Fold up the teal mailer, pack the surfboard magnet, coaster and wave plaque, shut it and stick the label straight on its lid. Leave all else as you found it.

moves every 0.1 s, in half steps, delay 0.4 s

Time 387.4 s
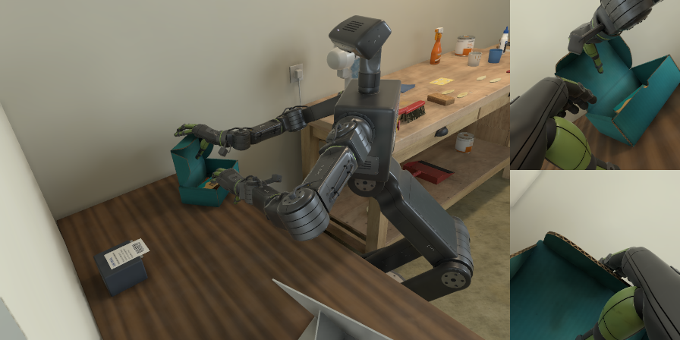C529 R417643561422557525445418517096t515488623i521606624m504606625r488606622l472604602e525642598 L457662509465579551544561435086t515503624i521403626m504403625r487402621l473405607e510615402

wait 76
R506520500 Lt500509499i500491499m500491500r500493500l499491495
R513540499
R524540496500496500500 Lr500494500l499491496
R535524492500492500500l499502499 Lr500496500
R543520493500490498500e521514530
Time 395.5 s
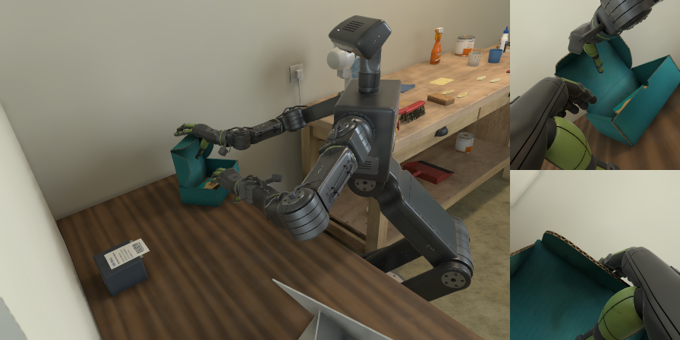C529 R417643561422557525446418518096t515488623i521606624m504606625r488606622l472604602e525642599 L457662509465579551544561435086t515504624i521402626m504402625r487402621l473405607e510615402

R545520493500488498500i500493503l500500501e524510535
R546522491498484493500i500491503 L500498502
R550526490497484487500i499489504
R552528491497484479500i500488504
R550528492497484472500i500487505
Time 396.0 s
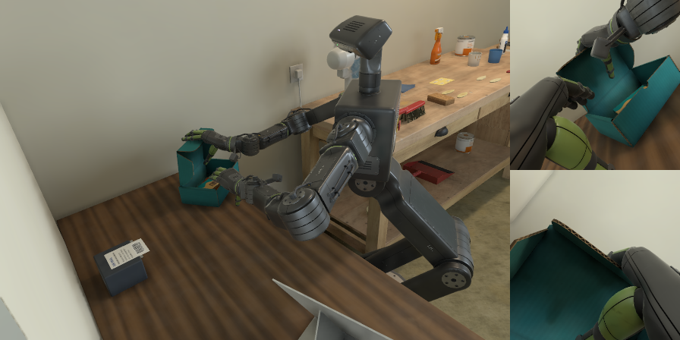C529 R426649559419556519446417513096t515488623i521613621m504606625r488606622l472606601e530647604 L457662509465579551544561435096t515512623i521394624m504394625r487393622l471396602e510615402

R543526494496486468500i500487505e510480534
R536520495496486466500i500489503 L502498509500502500500
R531510502498484475500 L511494546504510501500
R525504508499482487500i500497500 L521490588505518503500
R522502512500480494500i500501500 L526488608507522504500
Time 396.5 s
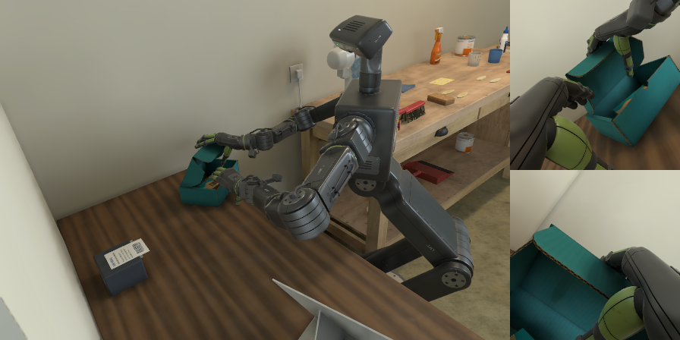C529 R439655556429570507431428507096t515488623i521604625m504606625r488606622l473603603e536647614 L457662510465579551544561435096t515512623i521394624m504394625r487393622l471396602e510615402

R517502513499482496500 L524488605507522504500
R513500507500488498500i500502500 L520490582505518503500
Ri500502499 L517492556503512503500
R504498499 L510494527502506500500
Ri499500499 L504496509502502500500
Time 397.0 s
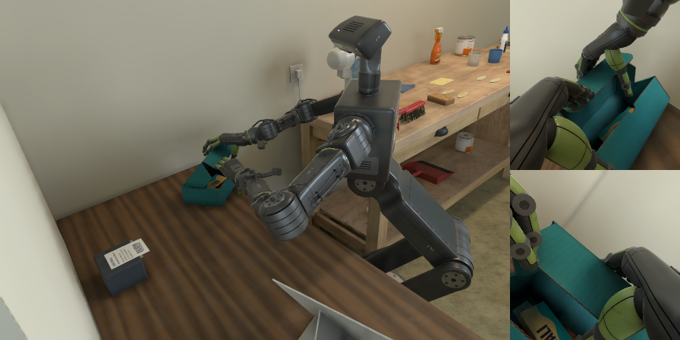C529 R445657557438578497422438496096t515488623i521600626m504606625r488606622l473603603e540643621 L461660528471576558534565432096t515512623i521394624m504394625r487393622l471396602e500621409

Ri499499500
Ri500497501 L504498501
Ri500496501
Ri501495502
Ri500494501
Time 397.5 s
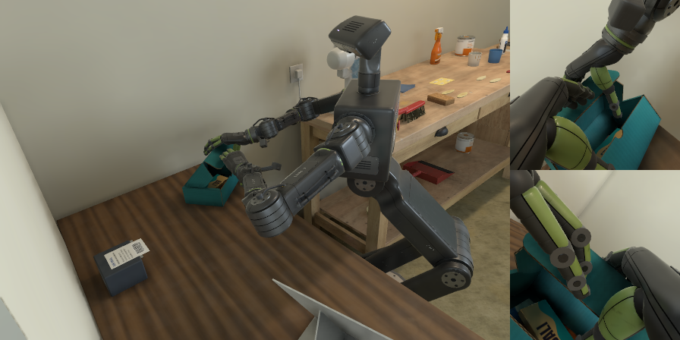C529 R446658557439579495421439493096t515488623i520603624m504606625r488606622l473603603e541642624 L463659538475574562528567431096t515512623i521394624m504394625r487393622l471396602e492625418

Ri500494501
Ri500494501
hold
hold
Ri500496501
hold
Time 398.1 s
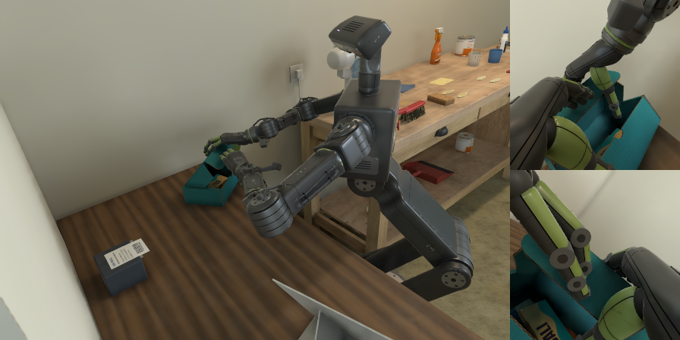C529 R446658557439579495421439493096t515488623i521597626m504606625r488606622l473603603e541642624 L464659538475574562528567431096t515512623i521394624m504394625r487393622l471396602e492625418

Ri500496501
Ri500496501
hold
hold
hold
hold
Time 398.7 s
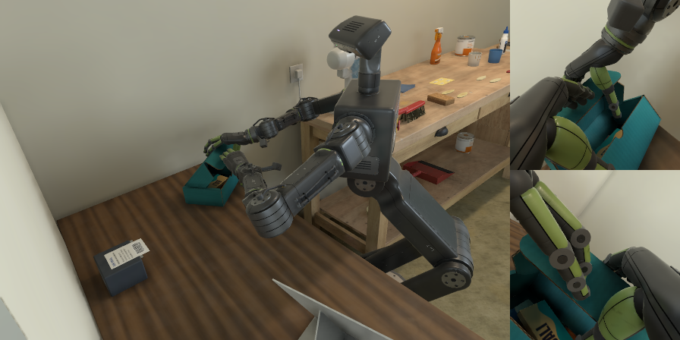C529 R446658557439579495422438493096t515488623i521595626m504606625r488606622l473603603e542642624 L464659538475574562528567431096t515512623i521394624m504394625r487393622l471396602e492625418

Ri500498500
hold
hold
hold
Ri500498501
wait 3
Ri500499500
hold
Ri499501499
hold
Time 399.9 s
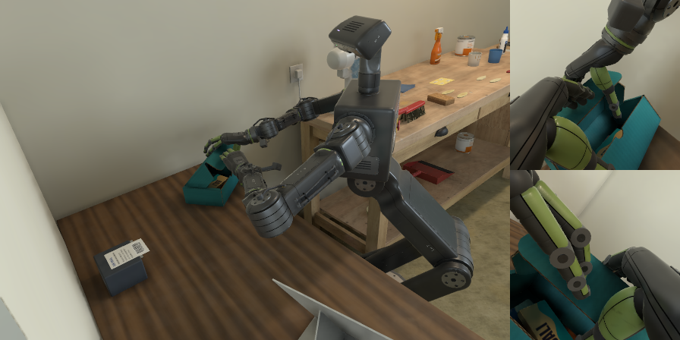C529 R446658557439579495422438493096t515488623i521595627m504606625r488606622l473603603e542642624 L464659538475574562528567431096t515512623i521394624m504394625r487393622l471396602e492625418

Ri500499500
Ri500497501
hold
Ri500496501
Ri500498500
R507498504500498500500 L504508507500498500500
R517498506500494500500i501501500 L506522516500494500500
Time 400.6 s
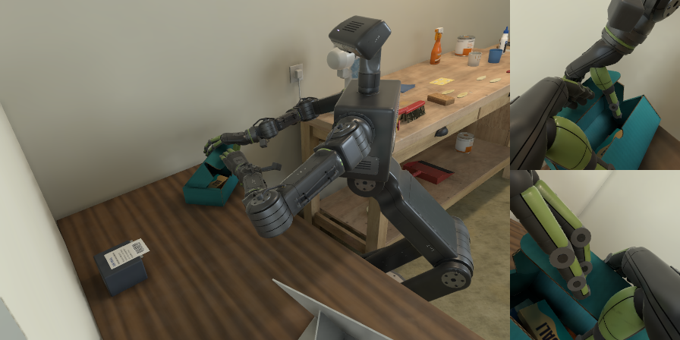C529 R446658557439579495421438493096t515488623i520597626m504606625r488606622l473603603e542642624 L464659538475574562528567431096t515512623i521394624m504394625r487393622l471396602e492625418

R521500507498492500500 L504528517500492500500
R516502502499496498500i500499500 L497526512
R515504500501500496500i500497501 L490526506r500501500
R516510496501500496500i500496501 L489530501
R520516495501500494500e503498503 L489532503
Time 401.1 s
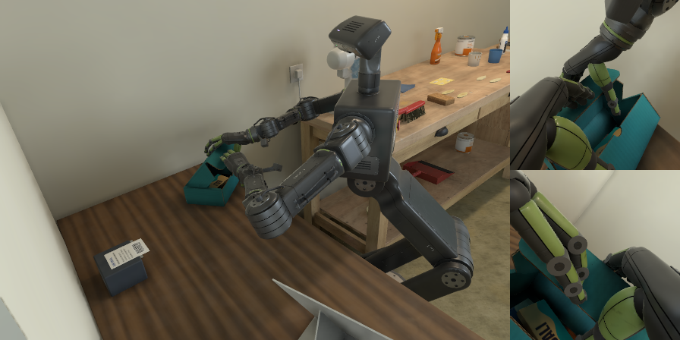C529 R447658558439579494422439491096t515488623i520596626m504606625r488606622l473603603e543641625 L464662540474574562529567432096t515512623i521394624m504394625r487393621l471396602e491628419

R522518495502500492500i500497500 L484536506502500500500
R522518495501500490500 L486532505500500500500r498501501l501501501
R522520495501498488500i500496501 L498524501493500496500r499500500l499502501
R519522497501498488500i500493502 L504512499487500495500l498501501
R517522498501500488500i501491502 L509504496483500494500r500499500l496498499
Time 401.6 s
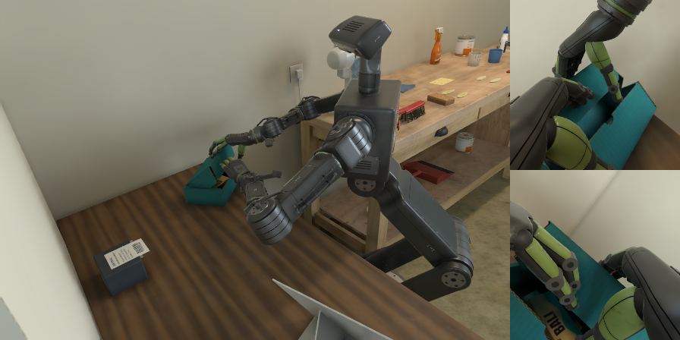C529 R452660557442581493420441490096t515488623i521598626m504606625r488606622l473603603e544641626 L462670542473574562531567433096t515513623i521394624m504394625r489393621l472396602e491634422

R513524497501500490500i501492502 L518502492487500495500l496497499
R509526498502500492500i501491502 L530500489493500496500l496496498
R506528500502500492500 L521488468495490497500l496495497
R504528499500500492500i501492502 L496466437495474497500l497493496
R504528501500500492500 L474454415493464496500l497494496e532444448
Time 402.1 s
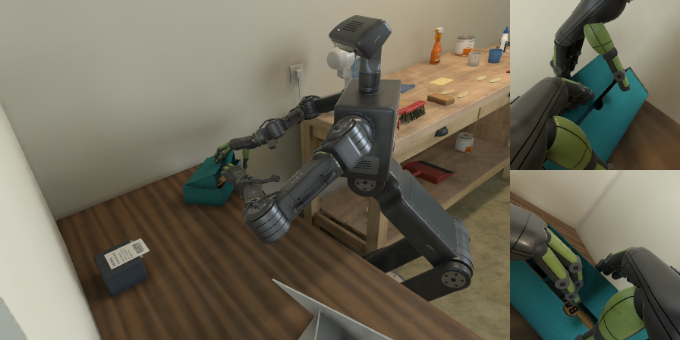C529 R456666556450586494414450489096t515488623i520601625m504606625r488606622l473603603e545641627 L461676541475579556532562428096t515512623i521394624m504394625r487393621l474400605e489633424

R504528501502500492500 L467452411491462496500l501499500
R502524500e496500499 L471452414491462494500l502502501
R501524502i499497500 L472452414491462494500l502503502
R501516502i499499500 L481464437495470497500l501501501
R503512503500500498500 L492482473
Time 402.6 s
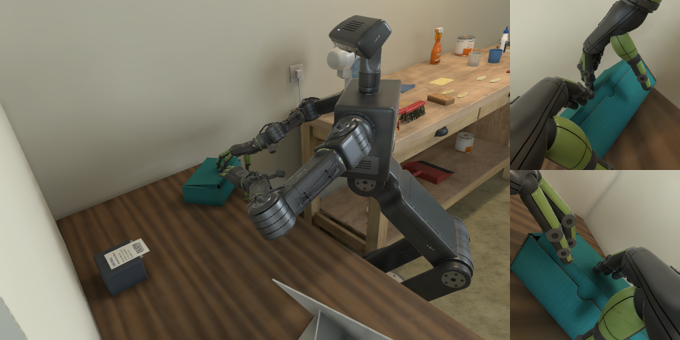C529 R457674556456590494411456489096t515488623i522596627m504606625r488606622l473603603e545643625 L461670526468583545549555432096t515512623i521394624m504394625r488393622l470394601e496622413

Ri500497500
hold
Ri500496501 L500500502
hold
Ri500495501
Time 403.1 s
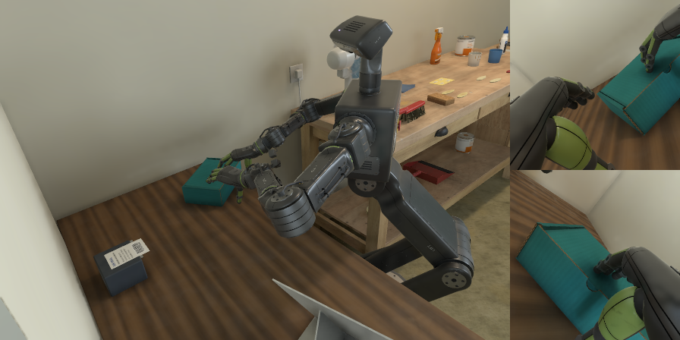C529 R458677556457590494411456488096t515488623i521599626m504606625r488606622l473603603e545644625 L456662510462586533566550444096t515512623i521394624m504394625r487393622l472395602e503617406

Ri500494501
hold
Ri500492502
R499504504i500492502
R499502504
R500500502i500494501
R501498502
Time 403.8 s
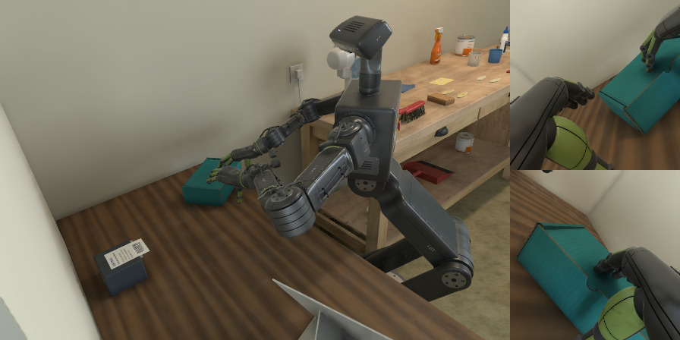C529 R458677556456590494411456488096t515488623i521599626m504606625r488606622l473603603e545644625 L455663510462586533566550444096t515512623i521394624m504394625r487393622l472396602e503617406

R501496502
R501494502
R501490502i500495501
R501488502i499497501
R501486502
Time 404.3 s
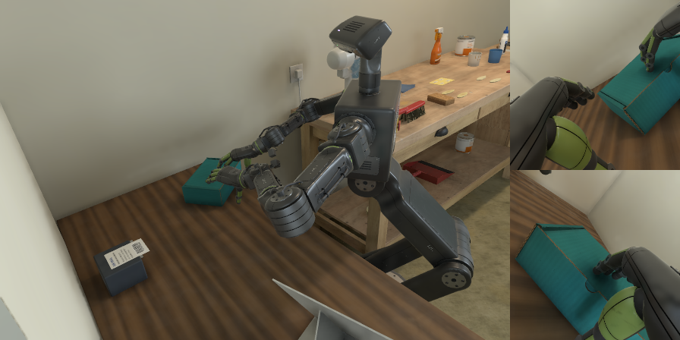C529 R458677556457590494411457488096t515488623i521596626m504606625r488606622l473603603e545643626 L455663510462586533566550444096t515512623i521394624m504394625r487393622l472396602e503617406

R502486500i500506499
R502488500i501511497
Ri501511497
Ri500508498
hold
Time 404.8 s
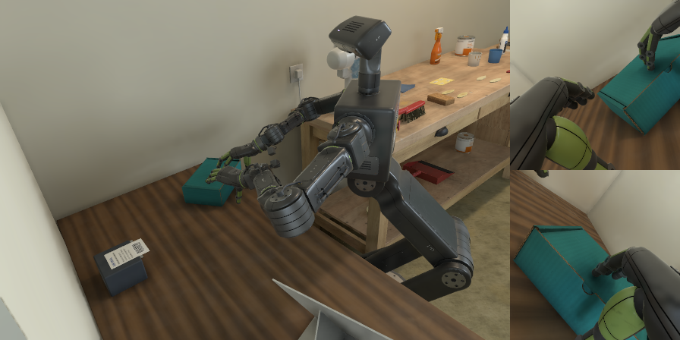C529 R457675556458591495410458488096t515488623i520593627m504606625r488606622l473603603e544642626 L455663510462586533566550444096t515512623i521394624m504394625r487393622l472396602e503617406

Ri500501500
hold
hold
hold
hold
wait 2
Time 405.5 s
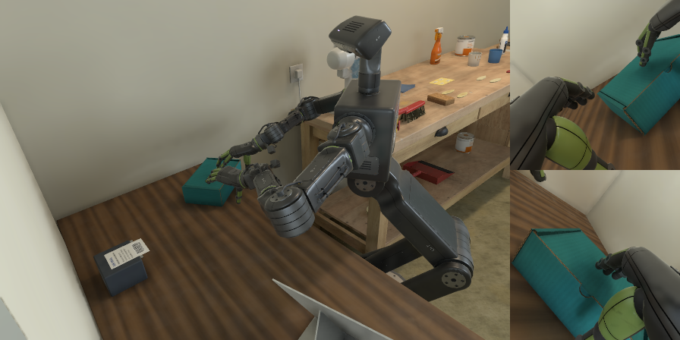C529 R457674556458591495410458488096t515488623i521606624m504606625r488606622l473603603e544642626 L455663510462586533566550444096t515512623i521394624m504394625r487393622l472396602e503617406

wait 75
R501450502 L468494471499476506500t500494501i500510501m500507500r500507500l500505503
R498408510501494496500e485438517 L434490442499452510500t500488501i500517501m500512500r500512500l500509505
R485416533503480488500e496412532 L423490431501444513500t500485501i500515501m500512500r500511500l500509505
R475448558505464481500 L424492433500444515500t500487500i500513500m500512500r500511500l500510504
R469476571504460476500 L429492440500448515500t500488500i500513500m500512500r500511500l500511503
R468492568504462478500e501450511 L433492446501452513500t500487500i500512500m500512500r500511500l500513501
R469500564503462480500e491482496 L432490443501450513500t500487500i500512500m500512500r500511500l500509500
R472500559504462483500 L426490435501446513500t500489500i500511500m500512500r500512500e464510534
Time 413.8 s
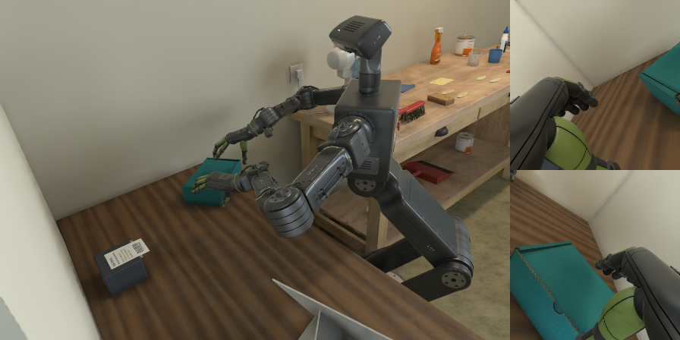C529 R455659562467594492410466474096t515488623i521606624m504606625r488606622l473603603e543625632 L439661495445582516577557472072t515497624i521412625m504408625r487406622l473407608e501618408

R477500548504468485500 L422490433501444513500t500491500i500505500m500512500r500512500l499508499
R486500531503476488500 L420490434500442515500t500492500i500504500m500505500r500511500l499508499
R496500517501486494500 L430492443499450512500t500498500i500502500m500505500r500506500l500503500
R500500508 L447492457499462510500t500497500m500503500r500503500l500503500
R503498503 L472492474499478506500t500497499i500502499m500502499l500502500
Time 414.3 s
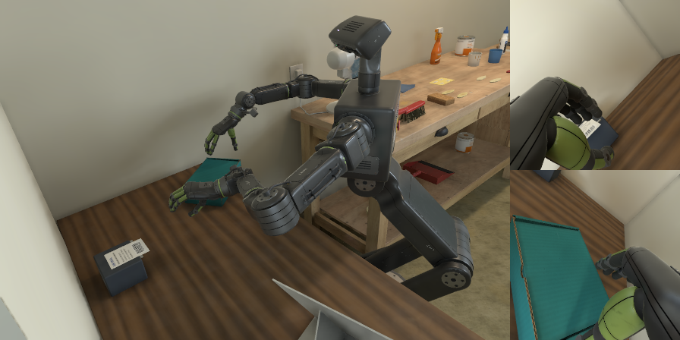C529 R447659578486598489418482446096t515488623i521606624m504606625r488606622l473603603e542618632 L420659480436576491576565507038t515481624i521430625m504425625r487423622l473422610e495620413

L490494489500490502500t501486497i500507499m500504499
Lt500497500i500502500m500501500
Lt500491498i500504499m500503499
Lt499506502i500496501m500499501
hold
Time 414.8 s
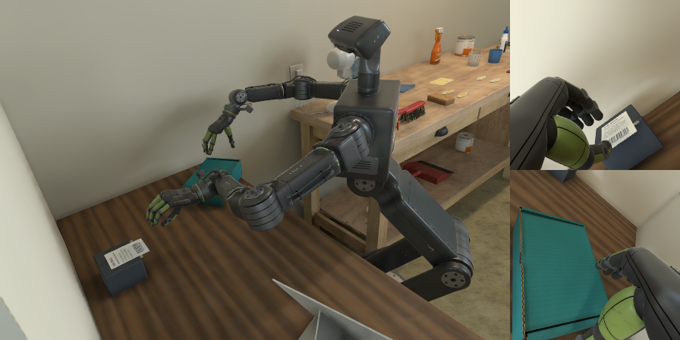C529 R445659581491599489422486439096t515488623i521606624m504606625r488606622l473603603e538619629 L406658467437571469564570532023t516472623i521434625m504432625r487431622l472430609e487624423

hold
R504500499 Lt500503500
hold
hold
hold
hold
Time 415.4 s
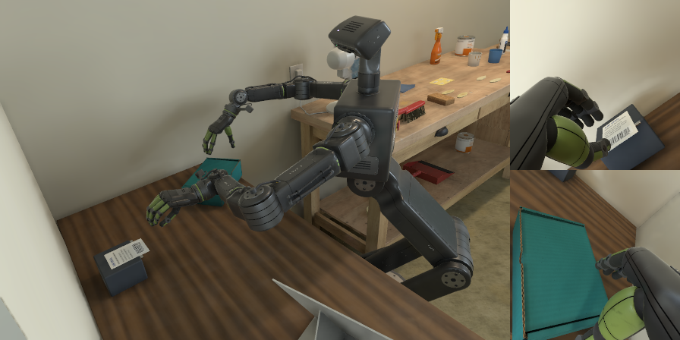C529 R445659581491599489422486439096t515488623i521606624m504606625r488606622l473603603e538619629 L406658467437571469564570532025t515473625i521433626m504433626r487431622l472430609e487624423

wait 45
L495518497497494505500
L487540493494488509500e484520529
L484550492493486511500e482528537
L484546492495486511500e484528537
R502498500 L481542487496488509500
L474532481496490507500
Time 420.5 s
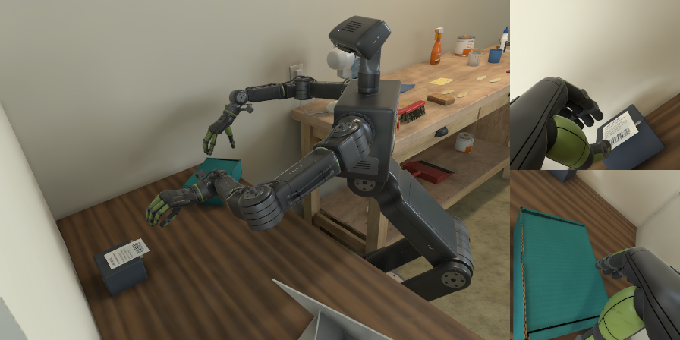C529 R446659581491599489422486439096t515488623i521606624m504606625r488606622l473603603e538619629 L405661466437569466561572533026t515474624i521433626m504433626r487431622l472430609e486626426

L467520477497494505500
L463508474
L471498478
L481496485
L491494494
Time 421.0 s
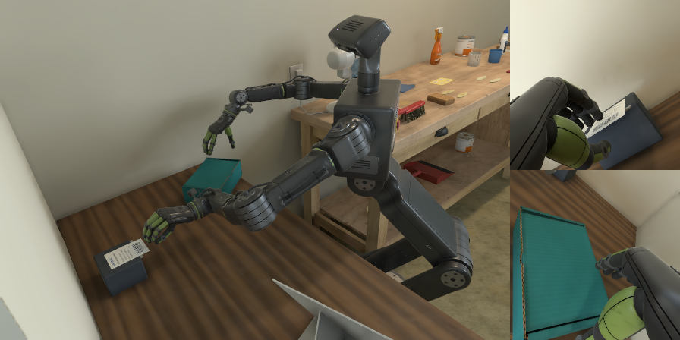C529 R445660581491599489422486439096t515488623i521606624m504606625r488606622l473603603e538619629 L399671462436563456552578536026t515474624i521433626m504433626r487431622l472430609e483632433

hold
L502496500
hold
hold
hold
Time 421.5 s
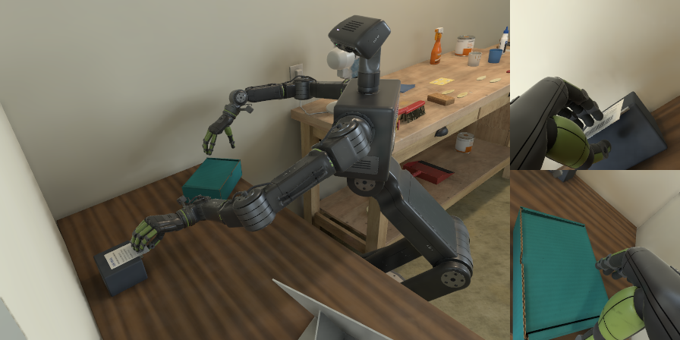C529 R445659581491599489422486439096t515488623i521606624m504606625r488606622l473603603e538619629 L391673457436562455551578536026t515474624i521433626m504433626r487431622l472430609e482633434

hold
L504496501
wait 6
Lt500495500i500506500m500506500r500506500l500505500
hold
Li500506500m500506500r500506500l500505500
Lt500496500i500506500m500506500r500506500l500505500
Lt500496500i500506500m500506500r500506500l500505500
Lt500496500i500507499m500501499r500506499l500505500
Lt500496500i500501499r500506499l500505500
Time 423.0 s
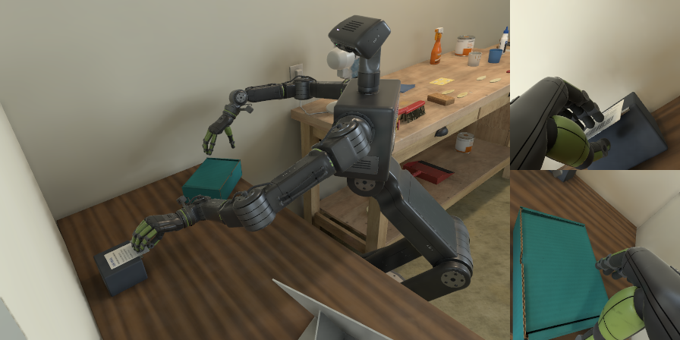C529 R445659581491599489422486439096t515488623i521606624m504606625r488606622l473603603e538619629 L391673457436562455551578536019t515471624i521437626m504437626r487436622l472434609e483633434

Lt500496500r500506500l500505500
Lt500496500l500505500
Lt500495500r500500499l500505500
Lt500498499r500501499l500501500
Lt501493498i500503499m500501500l500499500
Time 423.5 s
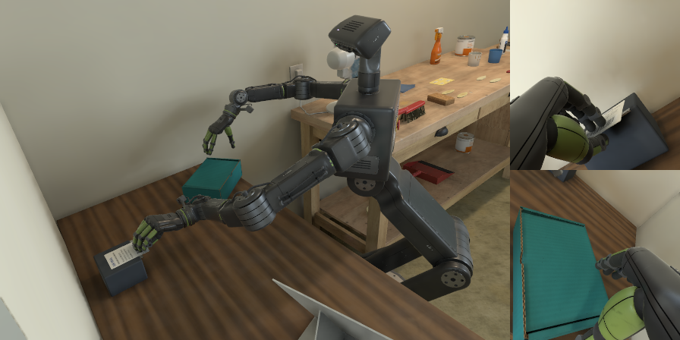C529 R445659581491599489422486439096t515488623i521606624m504606625r488606622l473603603e538619629 L391672457435562455551579536008t515465624i521442626m504441625r487444621l472441609e482633434

Li500505499
Lt501493498m500502500r501503499
Lm500502499
Li499505498
Lm500502499
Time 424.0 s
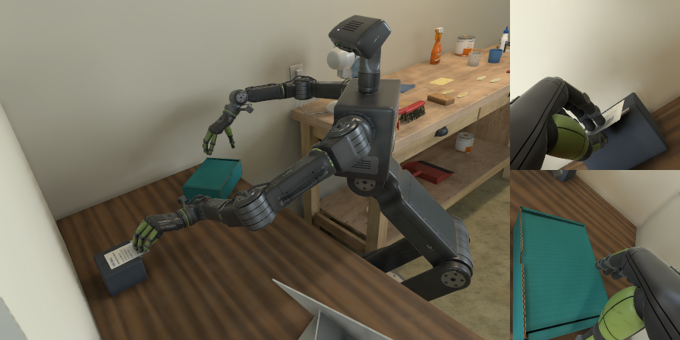C529 R445659581491599489422486439096t515488623i521606624m504606625r488606622l473603603e538619629 L392672457435562455551579535006t515462624i521442625m504440625r487444622l472445609e482633434

Lt500495498i499506498m500502499
Lt500494498m500503499r500503499
Lt500493498i500507498
Lt501493498r500504498
Lt501492497i500508497m501504498
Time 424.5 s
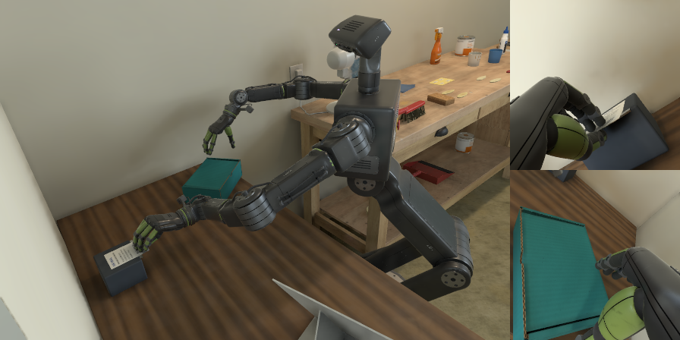C529 R445659581491599489422486439096t515488623i521606624m504606625r488606622l473603603e538619629 L392672457435562455550579535003t515460624i521442625m504441625r487444622l472445609e482633434

Lt501491497i499509497
Lt501492497
hold
hold
hold
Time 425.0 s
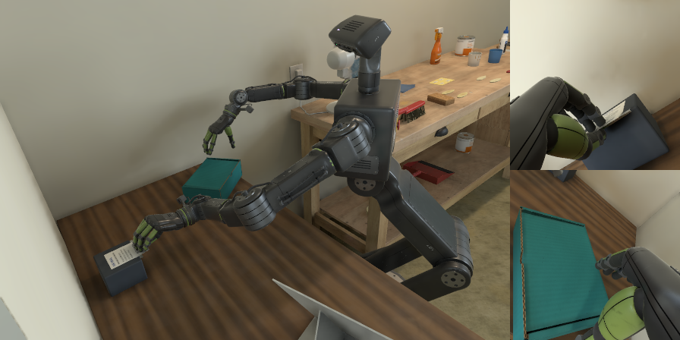C529 R445659581491599489422486439096t515488623i521606624m504606625r488606622l473603603e538619629 L391672457435561455550579535001t515458623i521443625m504442625r487445622l472445609e482633434

hold
hold
hold
hold
hold
hold
hold
Lt500494498
hold
hold
hold
hold
hold
hold
hold
hold
Li500509496r501503499
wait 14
L504494501
L504484501
L504472501
L505464503t501494498
L509454506m499501500e498480493
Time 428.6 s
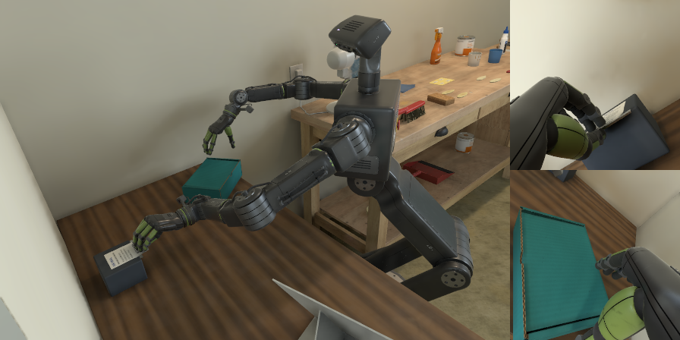C529 R445659581491599489422486439096t515488623i521606624m504606625r488606622l473603603e538619629 L391672457435561455550579535000t515458623i521444625m505442624r487445622l472445609e482633434

L511446507e498476491
L513442507m500502499e501478488
L514440508e501478490
L513436507
L509432506t501494498
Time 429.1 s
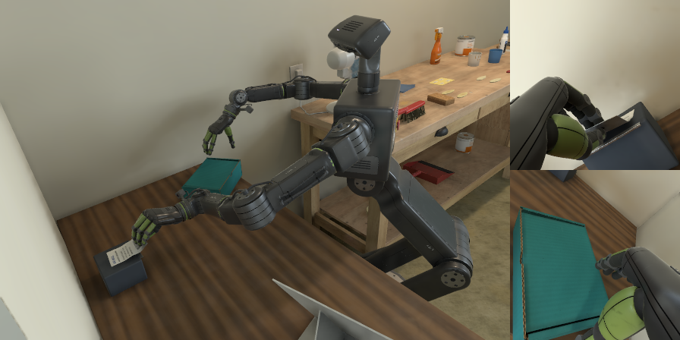C529 R445659581491599489422486439096t515488623i521606624m504606625r488606622l473603603e538619629 L392664458435562455551579535000t515458623i521447623m504444624r488448621l472445609e483628431

L505436505
L503442503
L504464501
hold
hold
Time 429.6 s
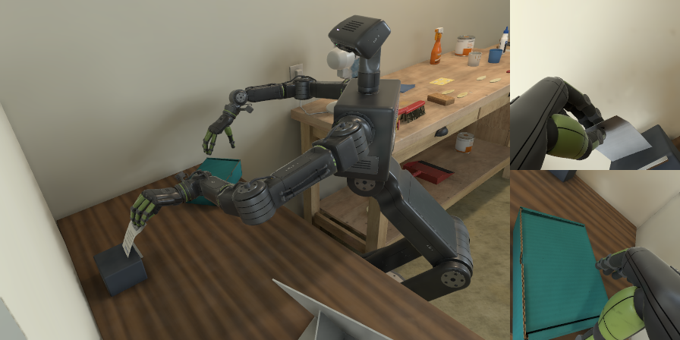C529 R445659581491599489422486439096t515488623i521606624m504606625r488606622l473603603e538619629 L395647459435562455551579535000t515458623i521447623m504444623r488448621l472445609e483622428

hold
hold
hold
hold
hold
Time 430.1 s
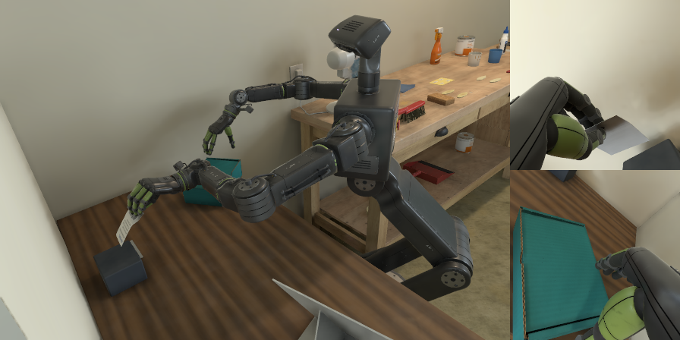C529 R445659581491599489422486439096t515488623i521606624m504606625r488606622l473603603e538619629 L395641459436562455551578536000t515458623i521447623m504444623r488448621l472445609e483621427

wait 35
Li500505499
hold
hold
R505500514 L526496544499514504500t502493498m500503499l500501500
R504500524500498500500 L548498587498528508500e497502505
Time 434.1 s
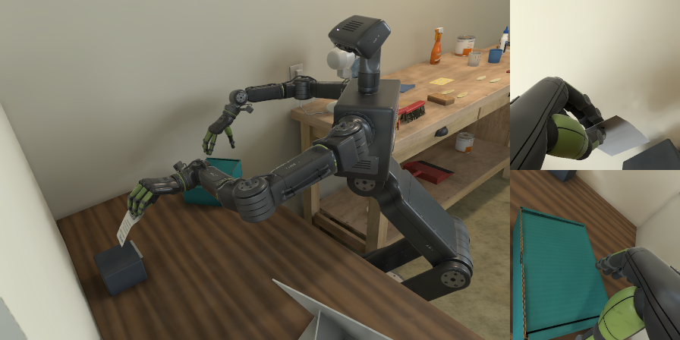C529 R445659581491599489422486439096t515488623i521606624m504606625r488606622l473603603e538619629 L395642460436562455551579535000t515458623i521447623m504444623r488448621l472445609e483621427

R505500520 L558498604499532510500e493502511
L558496604500532508500t501492497l500501500e492508514
L557498601498532508500e492512516
L555500601498534508500e488508524
L555500601500534508500
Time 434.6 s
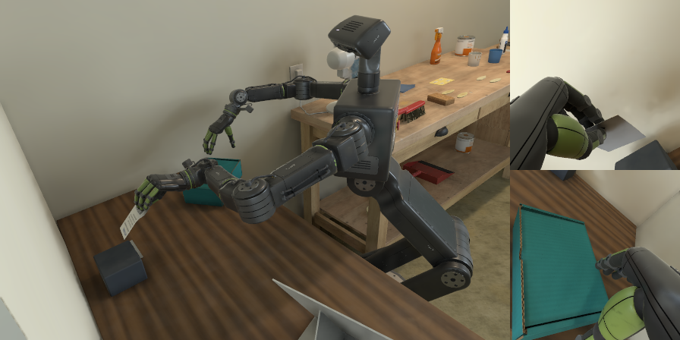C529 R446660584491599489422486439096t515488623i521606624m504606625r488606622l473603603e539620629 L401642472428559464552581528000t515458623i521447624m504445623r488448621l472445609e483621428

L555498601500534508500
L557498601498532508500
L555500601498532508500e483512543
L553500600500534508500e483506543
L555498601499534510500e484508545
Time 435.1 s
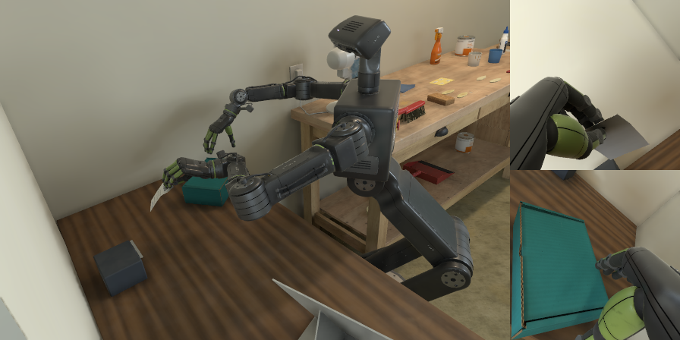C529 R446660584491599489422486438096t515488623i521606624m504606625r488606622l473603603e539620629 L414641497417553485552585513000t515458623i521447624m504445623r488448621l472446609e481624433

L555500601500534508500e485510550
R502498500 L552502602500532508500
L545504605502524507500
L541510604503514503500e490526588
L534520593506508501500e495526590
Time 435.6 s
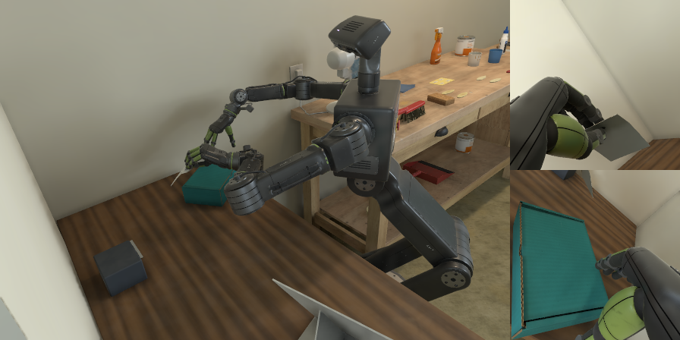C529 R446660584491599489422486438096t515488623i521606624m504606625r488606622l473603603e539619629 L428641526412546511546589496000t515458623i521447624m504445623r488448621l472446609e476627444

L526528575506502501500e502530579
L516534541504500501500e506526549
L507530512
L502518499
hold
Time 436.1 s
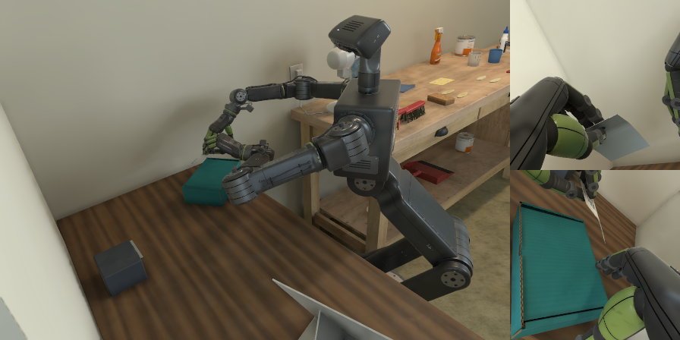C529 R446660584491599489422486438096t515488623i521606624m504606625r488606622l473603603e539619629 L439644554414541528540591490000t515458623i521447624m504445623r488448621l472446609e473633464

hold
Li499506497
hold
hold
L501496496
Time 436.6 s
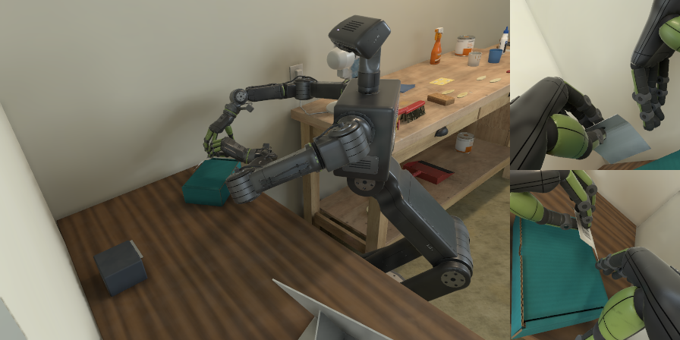C529 R446660584491599489422486438096t515488623i521606624m504606625r488606622l473603603e539619629 L441651560413541529540591492000t515458623i521447624m504445623r488448621l472446609e475637470

R501496496 L499498496
hold
hold
hold
hold
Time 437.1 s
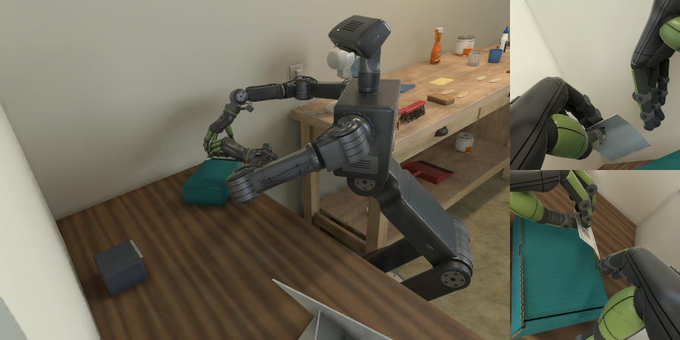C529 R446660585491599489422486438096t515488623i521606624m504606625r488606622l473603603e539619629 L441650559413541529540591492000t515458623i521447624m504445623r488448621l472446609e475637470

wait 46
L502512499
L505528497
L509534496
L511530497
L516532496
L518534494e505516503
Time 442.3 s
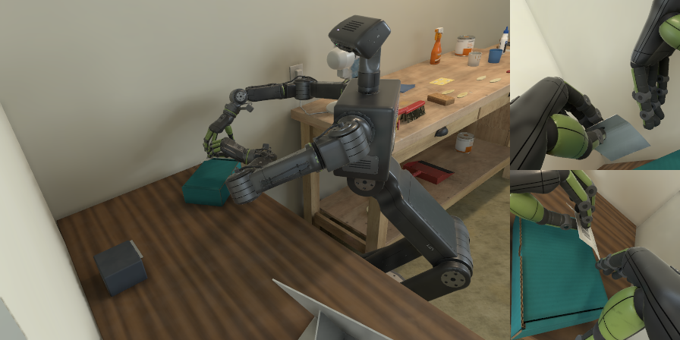C529 R446660584491599489422486438096t515488623i521606624m504606625r488606622l473603603e539619629 L441652559413541529540591492000t515458623i521447624m504445623r488448621l472446609e475638470

L518534492e505514505
L518528492
L512516495
hold
hold
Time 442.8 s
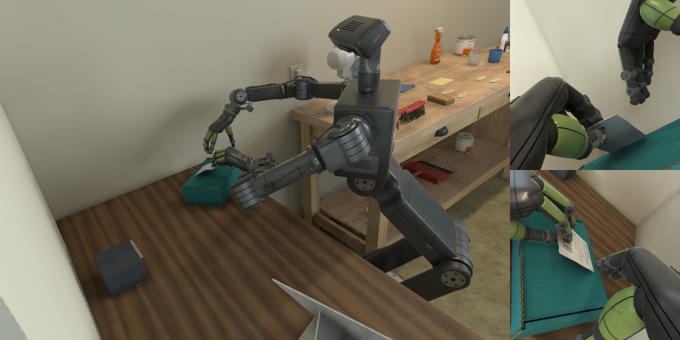C529 R446660584491599489422486438096t515488623i521606624m504606625r488606622l473603603e539620629 L444662558413541529540591492000t515458623i521447624m504445623r488448621l472446609e477644471

L502498500
hold
hold
hold
hold
hold
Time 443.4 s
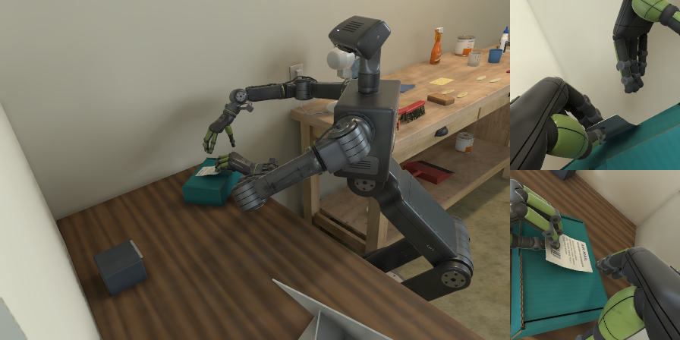C529 R446660584491599489422486438096t515488623i521606624m504606625r488606622l473603603e539620629 L446666558413541529540591492000t515458623i521447624m504445623r488448621l472446609e478646471

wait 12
Lm500502500
hold
hold
hold
Li500505499
hold
